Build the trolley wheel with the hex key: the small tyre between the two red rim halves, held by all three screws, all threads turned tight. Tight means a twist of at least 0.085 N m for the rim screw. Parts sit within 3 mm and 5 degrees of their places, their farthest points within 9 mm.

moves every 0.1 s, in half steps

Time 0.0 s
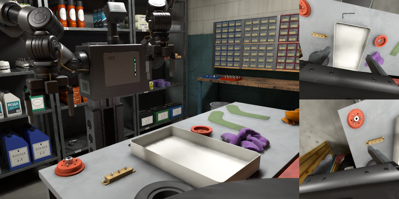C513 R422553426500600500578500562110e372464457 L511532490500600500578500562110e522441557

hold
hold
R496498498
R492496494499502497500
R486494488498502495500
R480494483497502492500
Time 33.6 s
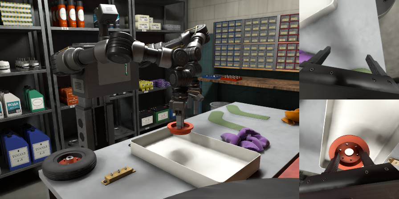C513 R530588488500600500472500404058e471501484 L555587552500600500490500599110e573486602

B500500485
B500500486
B500500487
B500500489
B500500491
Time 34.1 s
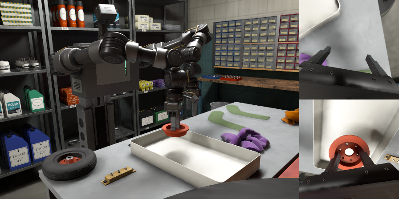C513 R525588483500600500468500405058e465501483 L553587546500600500495500600110e574486595

B500500492
B500500493
B500500496
B500500498
hold
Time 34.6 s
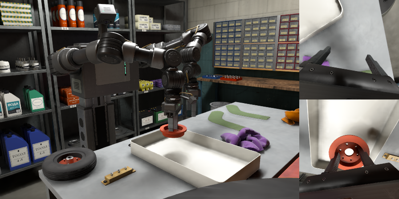C513 R523588481500600500466500406058e463501482 L552587543500600500497500600110e574486592

B500500498
B500500497
B500500494
B500500493
B500500491
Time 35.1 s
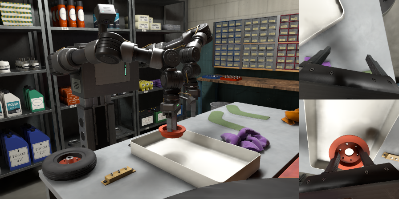C513 R521588480500600500464500407058e462501481 L551587542500600500498500600110e574486590

B500500489
B500500487
B500500486
B500500485
B500500484
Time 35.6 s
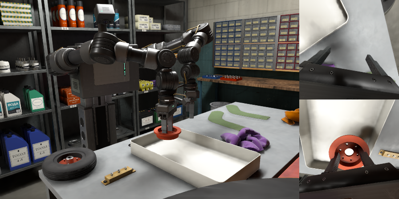C513 R516588476500600500460500408058e456501480 L548587536500600500503500600110e573486583

B500500484
B500500483
B500500482
B500500481
B500500482
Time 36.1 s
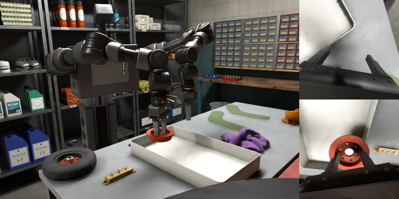C513 R508588471500600500454500411058e449501478 L545587529500600500509500600110e572486574

B500500482
B500500483
B500500483
B500500484
B500500484
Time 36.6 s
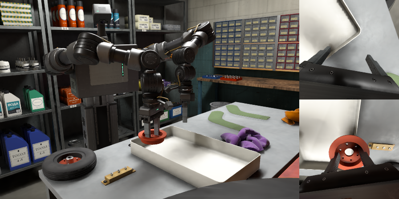C513 R500588466500600500449500414058e442501477 L540587521500600500515500599110e571486565

B500500486
B500500487
B500500489
B500500490
B500500492
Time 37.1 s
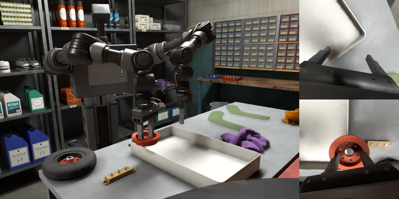C513 R494588463500600500445500416058e436501477 L537587517500600500520500598110e569486559

B500500494
B500500496
hold
B500500498
B500500497
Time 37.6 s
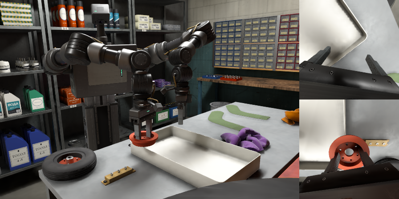C513 R492588462500600500444500417058e435501477 L536587515500600500521500598110e569486557

B500500495
B500500492
B500500489
B500500487
B500500485
